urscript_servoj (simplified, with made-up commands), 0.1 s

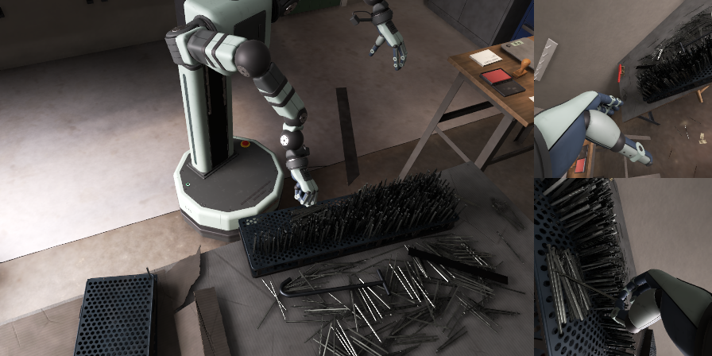R joints 113 4 23 97 47 28 1, 576 -224 145, 10 -38 -92, 99 -9 15, 0, tips 15 32 91, 16 45 92, 6 37 56, -8 35 50. L joints 152 41 48 113 60 -8 -23, 504 222 409, 0 0 -100, -100 0 0, 81, tips 13 10 103, 18 -89 104, 3 -89 105, -11 -90 102. Torso joints 623. Base. Camera 987 -880 1161, -42 49 -76, 73 68 4
right: servoj([1.9794, 0.0635, 0.4081, 1.6957, 0.8229, 0.4838, 0.0169])
right: rq_move(255)
right: set_thumb([0.015, 0.032, 0.091])
right: set_index([0.016, 0.045, 0.092])
right: set_middle([0.006, 0.037, 0.056])
right: set_ring([-0.008, 0.035, 0.050])
left: servoj([2.6552, 0.7127, 0.8294, 1.9769, 1.0416, -0.1336, -0.3943])
left: rq_move(0)
left: set_thumb([0.013, 0.010, 0.103])
left: set_index([0.018, -0.089, 0.104])
left: set_middle([0.003, -0.089, 0.105])
left: set_ring([-0.011, -0.090, 0.102])
set_torso([0.623])
set_base([0.000, 0.000, 0.0000])

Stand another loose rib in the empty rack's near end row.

right: servoj([1.9699, -0.0295, 0.4174, 1.6459, 0.9083, 0.4542, -0.0578])
right: set_thumb([0.015, 0.035, 0.089])
right: set_index([0.017, 0.041, 0.090])
right: set_middle([0.006, 0.037, 0.055])
set_base([0.000, 0.000, 0.0001])
